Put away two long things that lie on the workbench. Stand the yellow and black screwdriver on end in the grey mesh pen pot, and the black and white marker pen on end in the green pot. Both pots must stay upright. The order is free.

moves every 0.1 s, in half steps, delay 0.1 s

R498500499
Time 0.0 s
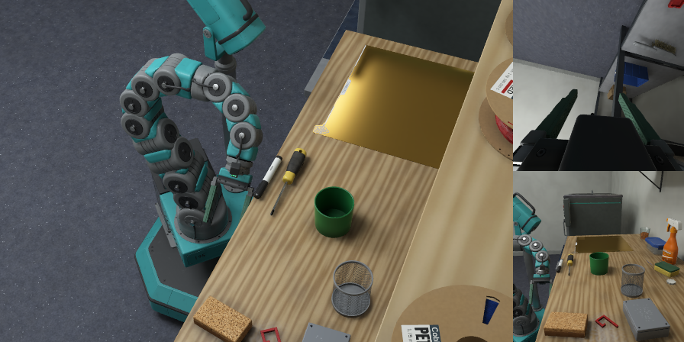C550 R467898537470567432594510469080e439837616

R500496497
R500484497e500482500
R498468499e500466500
R500456500e500458500
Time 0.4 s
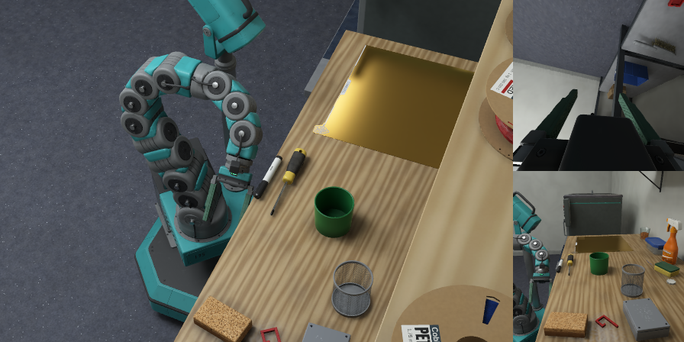C550 R467896536470567432594510469080e439835616

R500450500e498456499
R498452499e498456499
R498456499e500458500
R498460499e502460501
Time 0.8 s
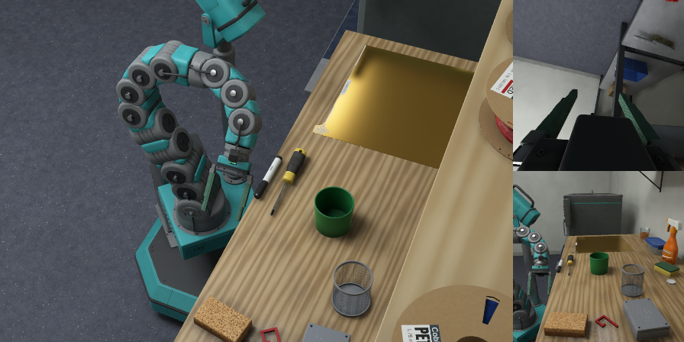C550 R467885537471567432594510469080e438825615

R498462499e502460501
R498464499e502460501
R500472497e504464501
Re503480500
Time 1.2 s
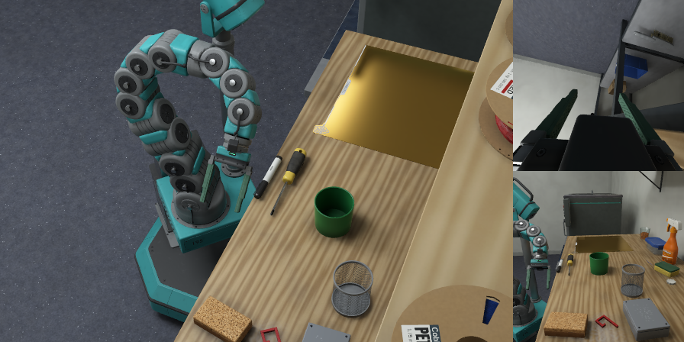C550 R467877537470567432594510469080e438816616

R498498499
hold
hold
hold
R499480502504500491500
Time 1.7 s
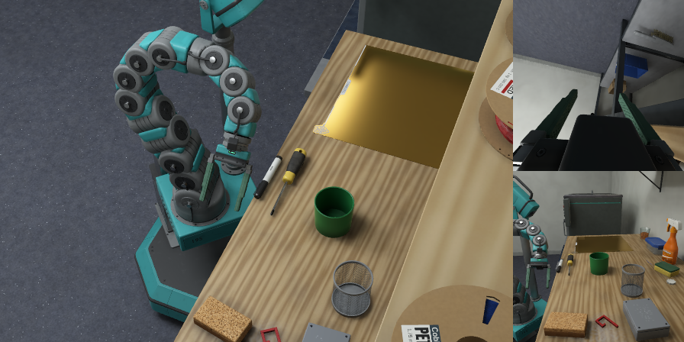C550 R467876537470567432594510469080e439814616

R501460506507498480500
R505450511510498468500
R516446516514498456463
R529438521517498448500
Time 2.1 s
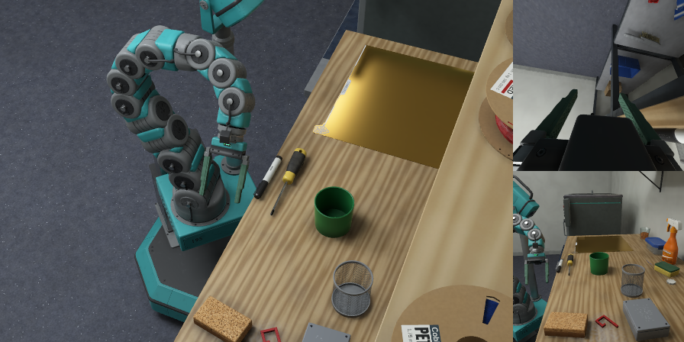C550 R468869538481574435595498470080e429812613

R545428527519498445500
R561422531520498448500
R576420534518498454500
R589424533514498463500
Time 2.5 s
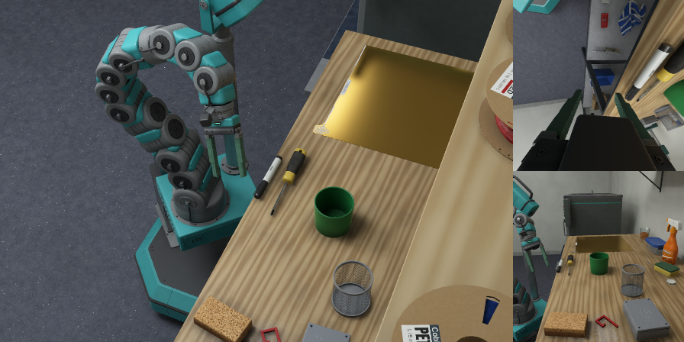C550 R477853544514583447588465469059e415808607

R597430532511498474500
R603442528509498484500
R604456522508498496500
R586486514505500511500
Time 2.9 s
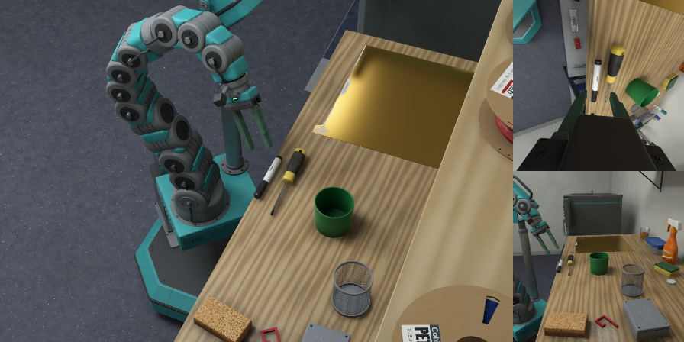C550 R498838552532583455580451465043e424802605

R564514503502502521500
R535528495503500520500
R511534491506500512500
R500522493504500505500
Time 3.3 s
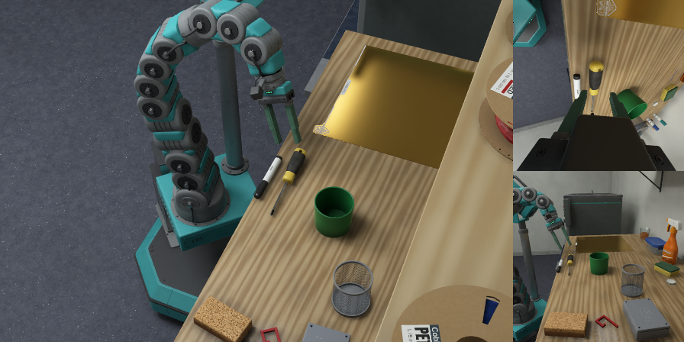C550 R512838553522588458585461463043e444798603

R500510497
hold
R498500499502500501500
hold
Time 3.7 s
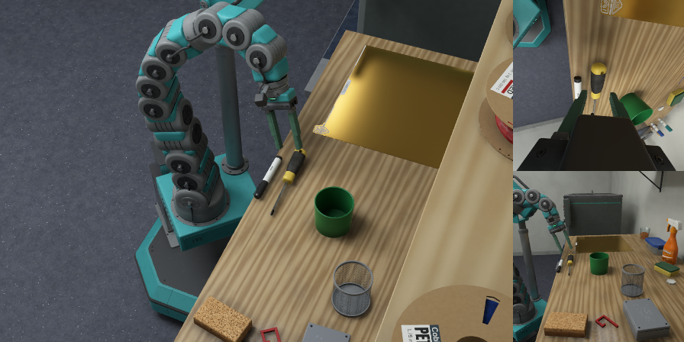C550 R512842552520589459586464463043e446798602

hold
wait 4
R497500498
hold
hold
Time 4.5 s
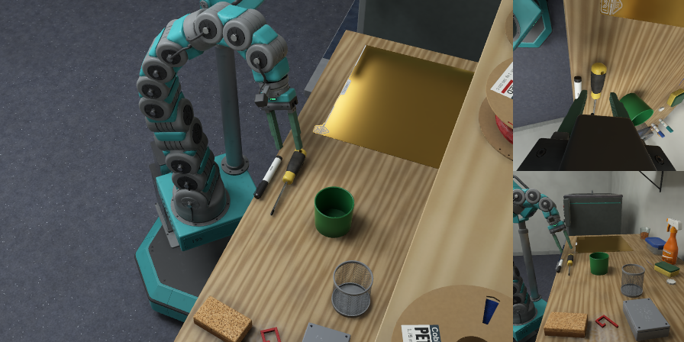C550 R512842552519589460586465463043e446798601

hold
R504510501499500502500
R512522501498502506500
R514536498502502511500
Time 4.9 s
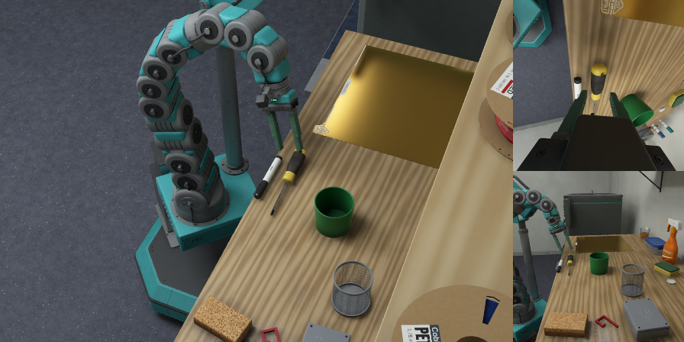C550 R513843552518589459586466463043e446798602

R511546491504500512500
R505542489505500511500
R502532490506500509500
R501522491504500505500
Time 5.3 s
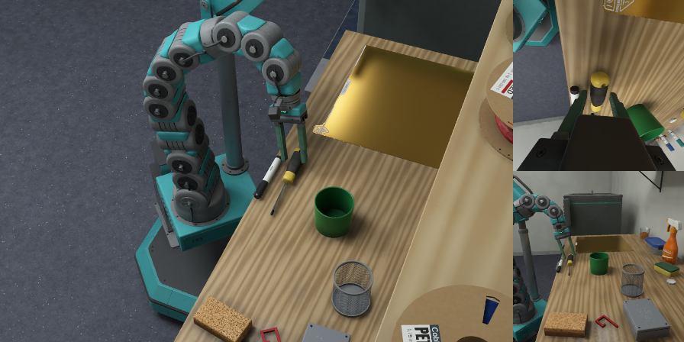C550 R515852551509592461589475461043e453800600

R499514494503500502460
R498504499502500501460
R500500500500500500460
hold
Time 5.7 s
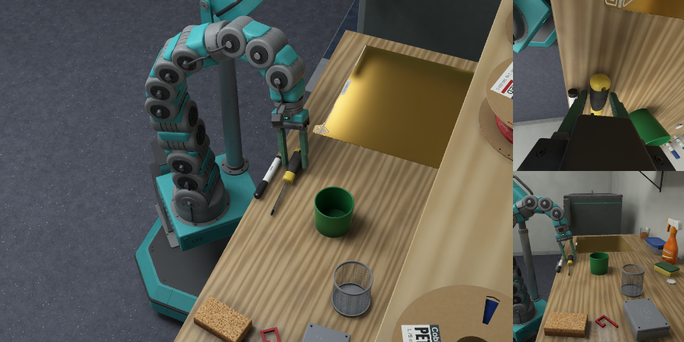C550 R516855550507593463589477461043e455800598

R498500499500500500460
hold
hold
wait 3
R500474497498500496500
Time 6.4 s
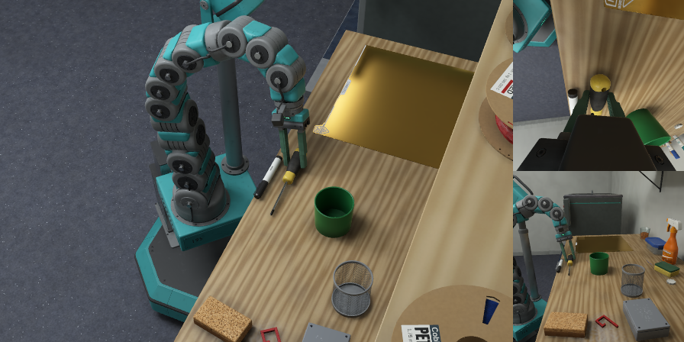C550 R516855550507593463589477461033e455800598

R502446494494502488500
R506426485491512474500
R512414469490520459500
R517408451492528448500
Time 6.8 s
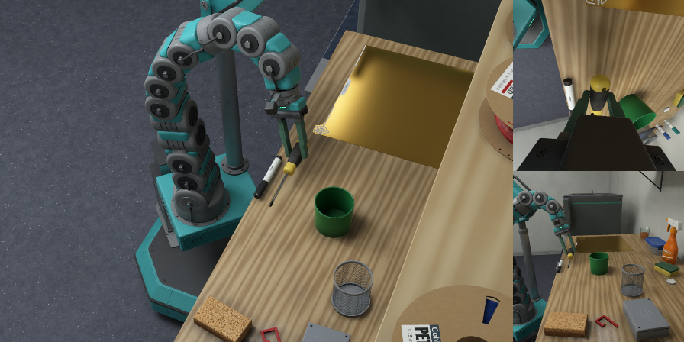C550 R517843547518589458582463457033e453799599

R520406436497534442500
R521408424501534442500
R521412417504534446500
R523418411507534449500
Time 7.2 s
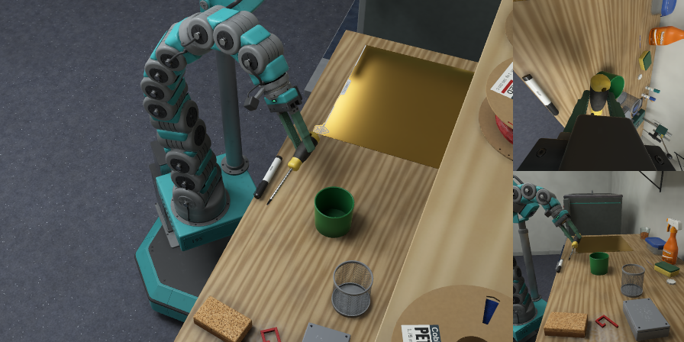C550 R522822533541577451548436440033e447797596

R524422407508532450500
R525428402510532451500
R521432400513532450500
R522440398513532450500
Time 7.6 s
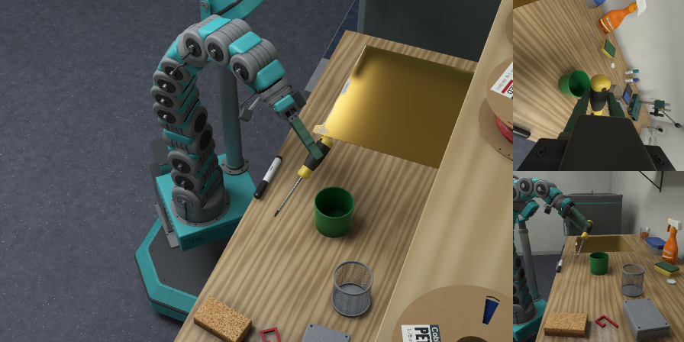C550 R527806513554564445507431427033e451796586

R522442396514532449500
R523448391515532447500
R525456388516532445500
R523464387520532441500
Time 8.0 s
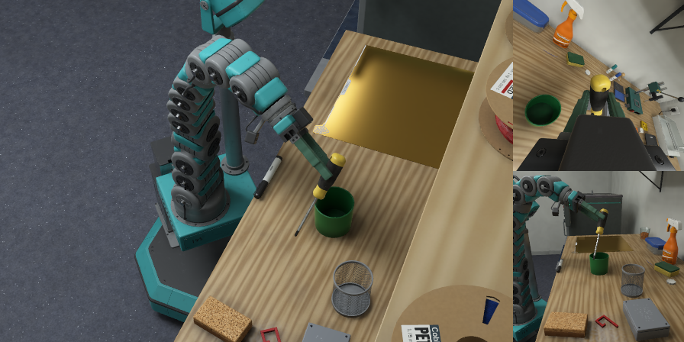C550 R532794490562549438465447423033e459799571

R520474387521530439500
R517484399519526442500
R514492417516522450500
R511496442513516460500
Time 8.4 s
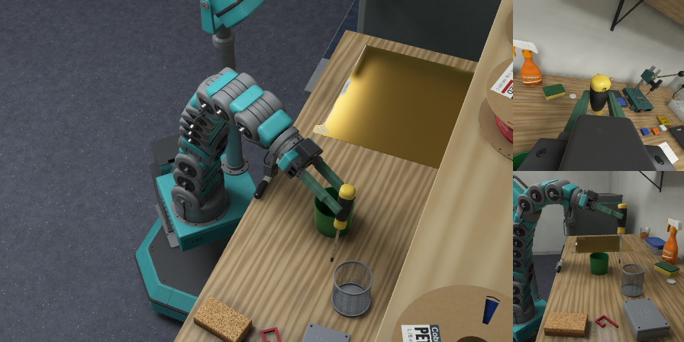C550 R537789466565532431433481428033e467805557

R509498462510510472500
R503498478506506485500
R500500490
hold
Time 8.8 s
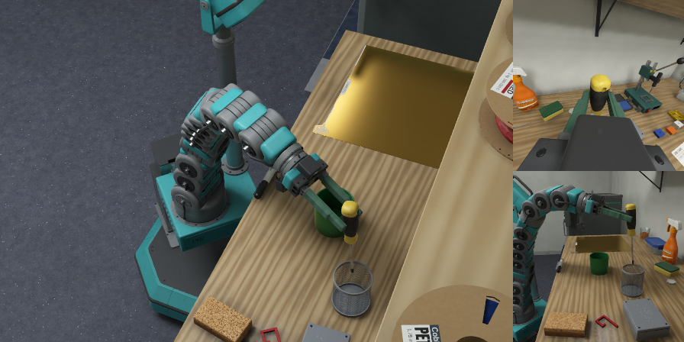C550 R538789458565525429426498432033e468808551

R499498502
hold
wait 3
R496498502
R495496504
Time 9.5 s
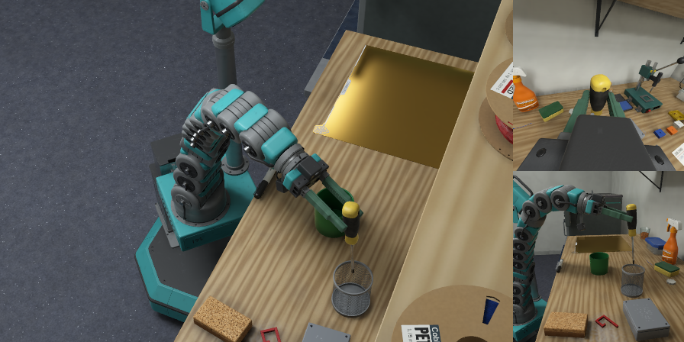C550 R539789458565525429427498432033e469808551

hold
hold
hold
R509520501499500509500
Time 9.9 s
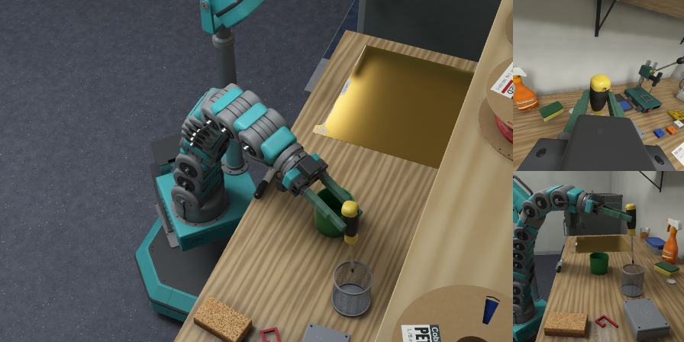C550 R538789459565525429427498432033e469808551

R522542503497498522500
R532562503496498534500
R538578502497496542500
R538586502499494543500
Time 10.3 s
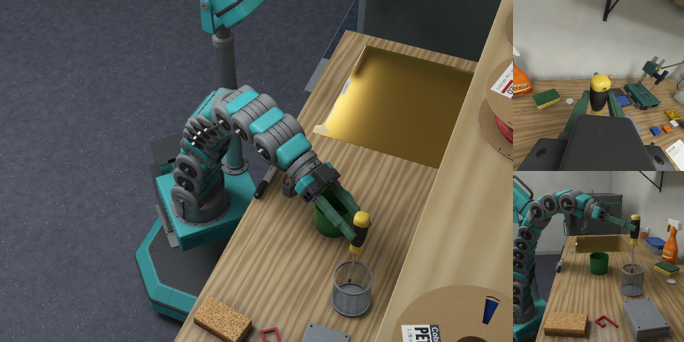C550 R544800459560536429429482432033e473808552

R534584500498494540500
R526572501499494533500
R519556501500494524500
R509534501501496516500
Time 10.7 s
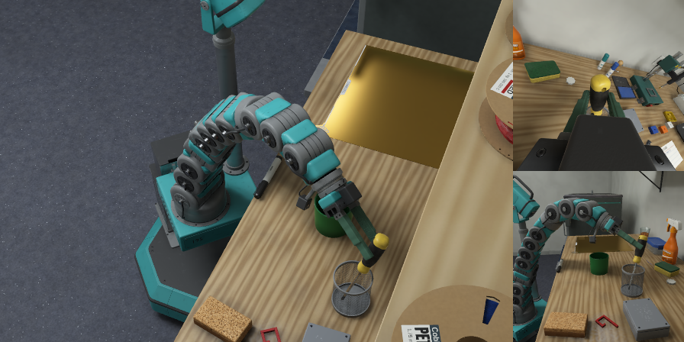C550 R552818459551551431440463429033e483811550

R504520501500498510525
hold
hold
hold
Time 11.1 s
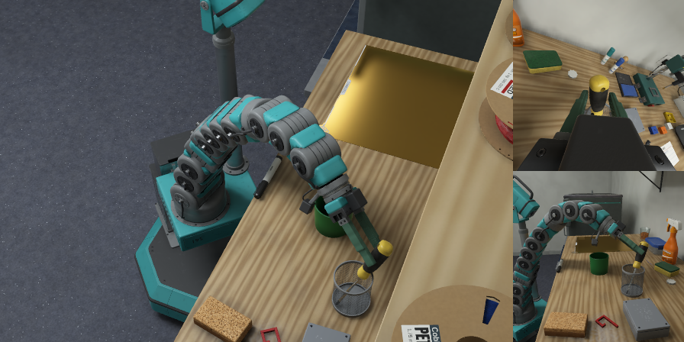C550 R553822458548555431444459428044e487812550

hold
hold
hold
hold
R487480518
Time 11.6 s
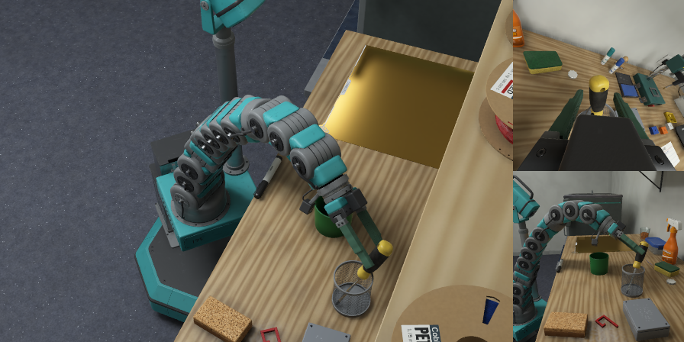C550 R553822459548554432444459428058e486812550

R475462536
R463446552499496502500
R460448564497488508500
R461466580492478514500
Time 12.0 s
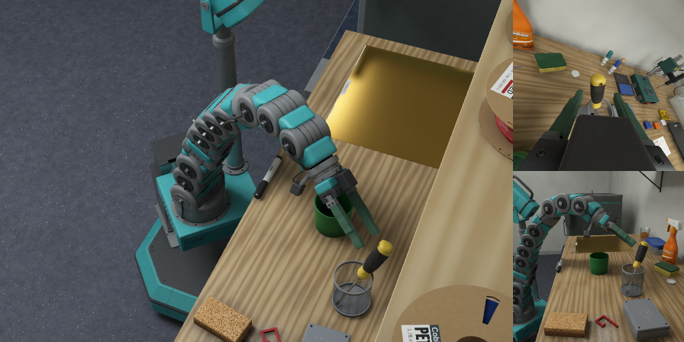C550 R548814467550554432446458427058e482808555

R463482591489468519485
R463498598488464524500e419478553
R461512604486464527500e416482553
R460518609484464530500
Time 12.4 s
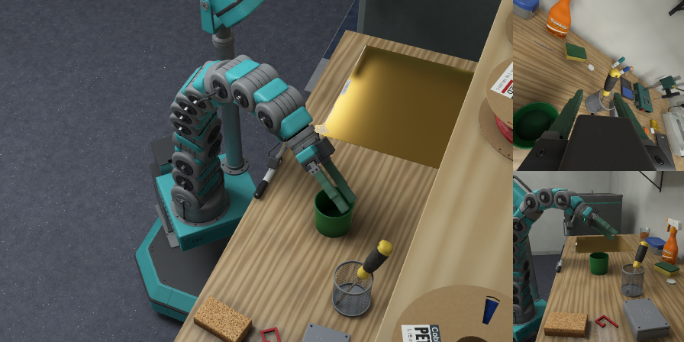C550 R540811488556556439472444422054e466802567

R455524610483464532500
R453528609483464535500
R450528609483466535500
R449528608482466536500
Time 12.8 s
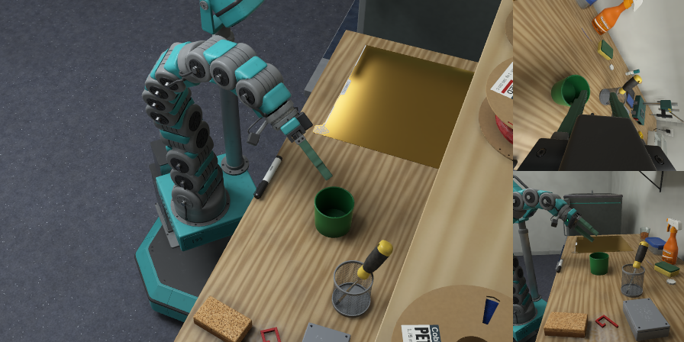C550 R530817512558561446507430429043e448800581

R445530606482466539500
R442530603482464543500
R439532601479462547500
R437532597479462551500
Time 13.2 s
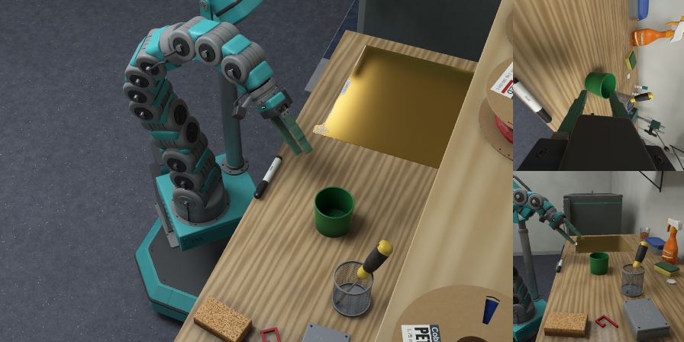C550 R518824535552569450546428448043e434800595

R438536588481460558500
R444538573482458563500
R454542551484458565500
R470548528490464559500
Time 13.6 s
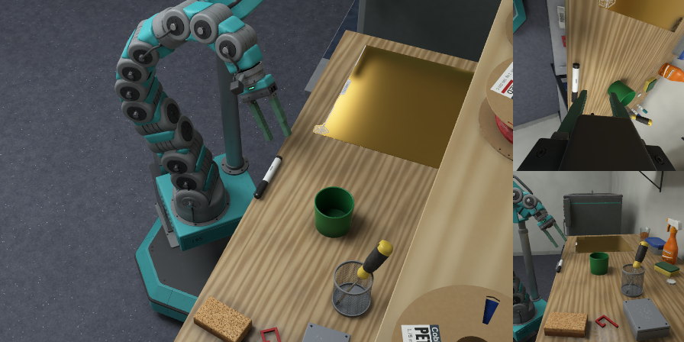C550 R505832553534580451584451479043e428801605

R485552507500474549500
R495548494505486535500
R498542489508496523500
R501530491508500513500
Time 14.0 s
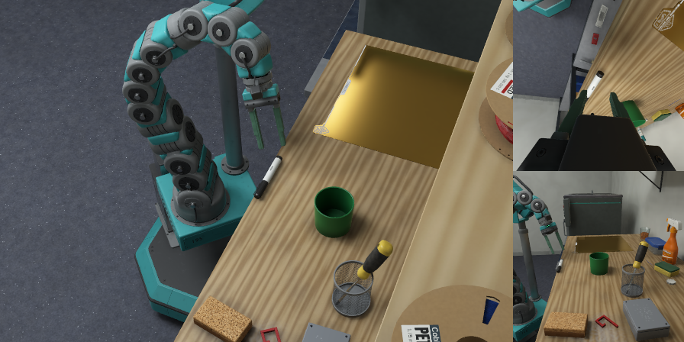C550 R502843555516587454598480495043e435800603

R502516494
R500506497502500501500
hold
hold
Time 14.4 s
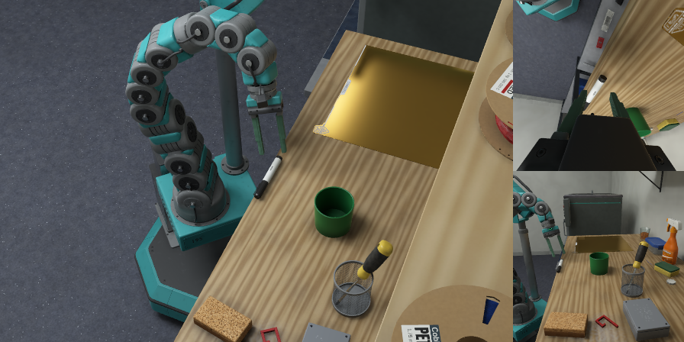C550 R502847554512589457599484495043e438800600

hold
hold
R500498497
hold
R500500497
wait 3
R499514494499502504500
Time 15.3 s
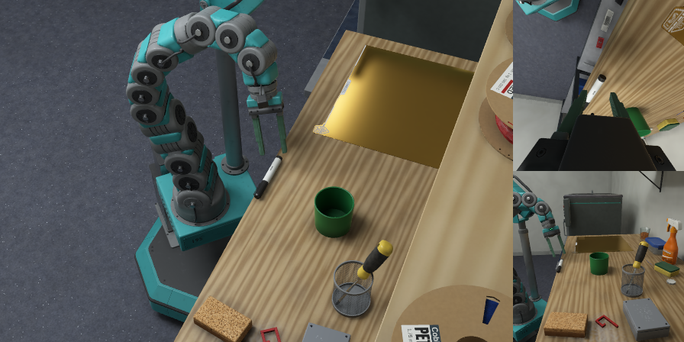C550 R502847553512589457599484495043e439800600

R500528490499504509500
R500534490502504511500
R500534490506502512500
R499526492507500507500
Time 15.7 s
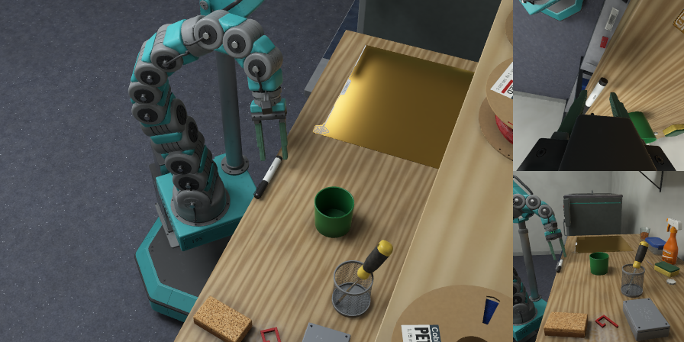C550 R503852552506590457599490492043e442801600

R499516494505500503460e507502480
R497508498502500501460
R498502499500500500460
hold
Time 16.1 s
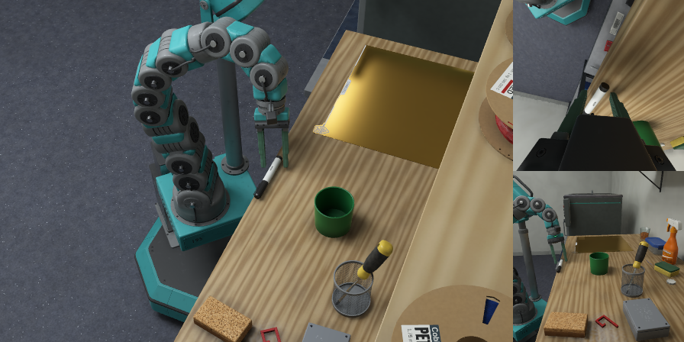C550 R503856551502592460599494492043e445801596

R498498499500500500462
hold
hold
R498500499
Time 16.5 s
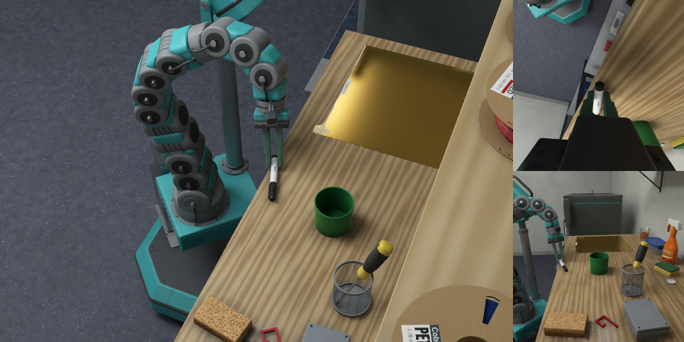C550 R503856551502592460599494492016e445801596

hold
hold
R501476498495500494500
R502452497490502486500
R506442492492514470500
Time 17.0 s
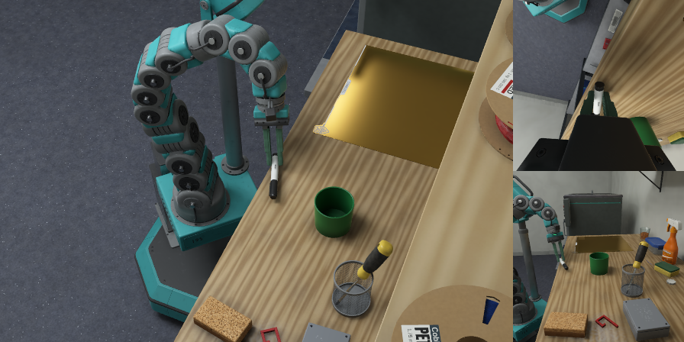C550 R503853551505590457599491492016e444801597

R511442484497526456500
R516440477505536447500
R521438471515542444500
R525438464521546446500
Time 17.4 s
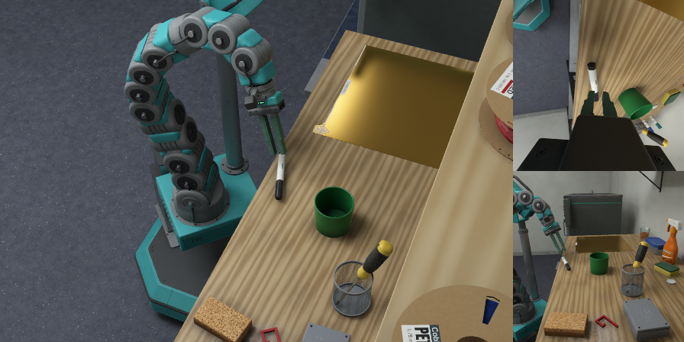C550 R506839547525586455586459470010e437800600

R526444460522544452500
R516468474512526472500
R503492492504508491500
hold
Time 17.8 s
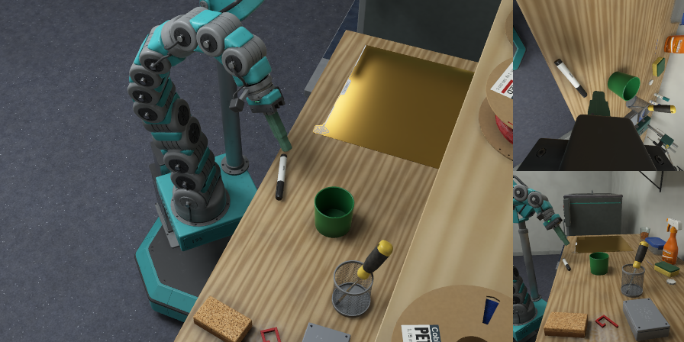C550 R511830541537582457562444446000e437798596

hold
R506506516503488502500
R512516535505474503500
R509528550498460513500
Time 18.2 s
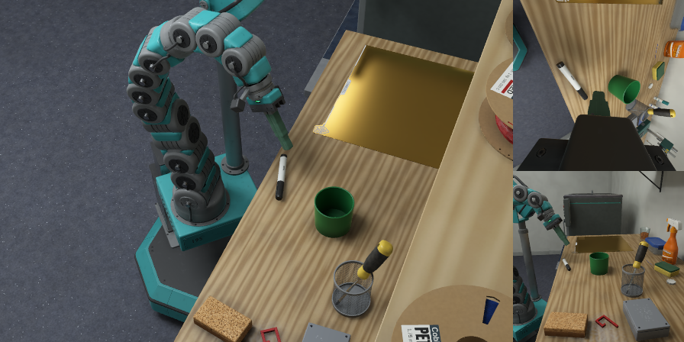C550 R512831544539583461566445449000e436798595

R500532559487454525535
R484526550474460538500
R469518534467468543500
R474522513475480539500
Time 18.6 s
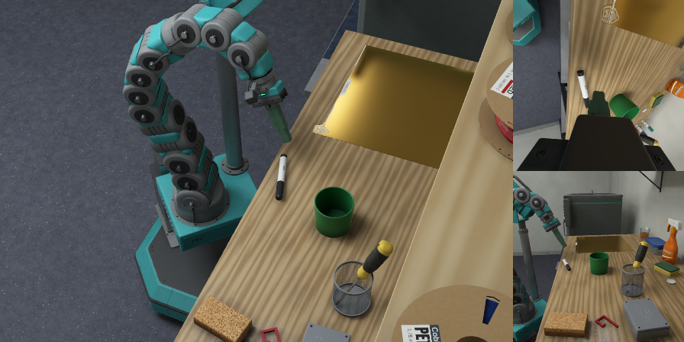C550 R510837555532586460588458479000e434799598

R488532496490490532500
R498538489500496524500
R498534489506500516500
R497522493507500507500
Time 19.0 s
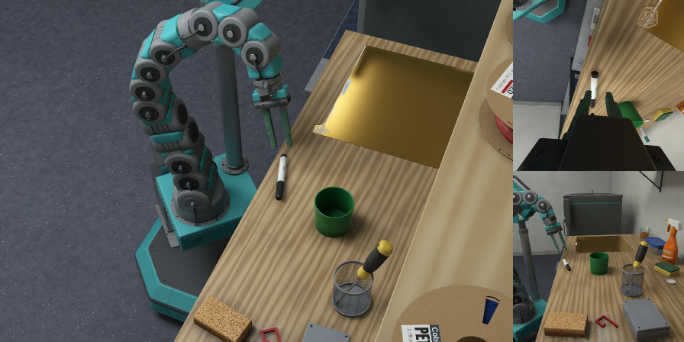C550 R508844555516588456597477489031e441799602

R498510496503500502500
hold
hold
R498514496500500507500
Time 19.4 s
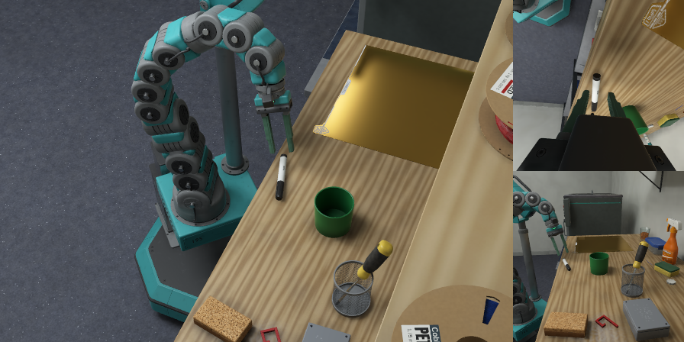C550 R508846554514589458597479488035e443800601

R497530493500500514500
R499536492501502516500
R500534490505502513500
R501526491506500509500
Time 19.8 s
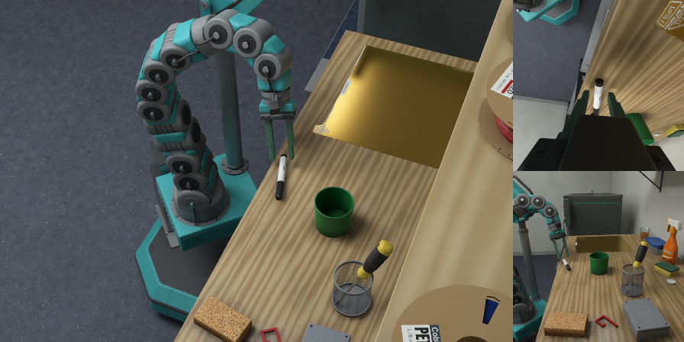C550 R508853553505591458599489487035e447800600

R500516493505500503465
R500508497502500501500
R498502499
hold
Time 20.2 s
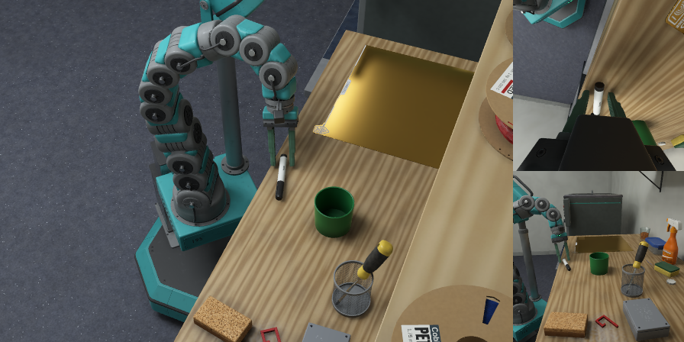C550 R508856552502592461599493487034e450801597

R498498499
hold
hold
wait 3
R501474498494500491500
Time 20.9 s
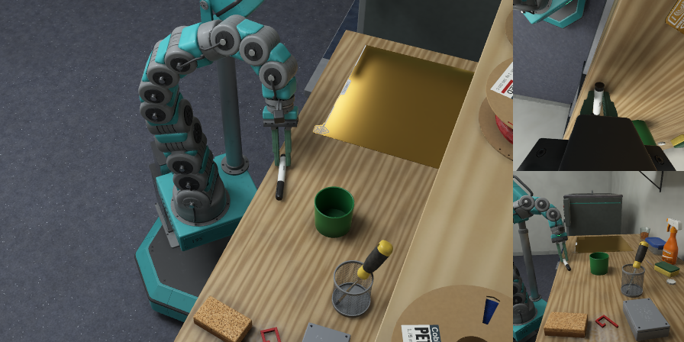C550 R508856552502592461599493487016e450801597

R503448495489504480500
R509440491495514465500
R515442486503524451500
R518438478513534443500
